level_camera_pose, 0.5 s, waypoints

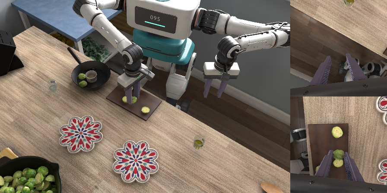R -29 915 738, 0 100 0, -69 -1 -73, 35. L 312 857 722, 0 100 0, -100 0 -1, 47. Base. Camera 978, 2 77 63, 100 -3 0
R493729434500600500431499427035 L578714431500600500400500499047 B500500500

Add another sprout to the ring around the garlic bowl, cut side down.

R458724468500600500410500456035 L529720446500600500403500478047
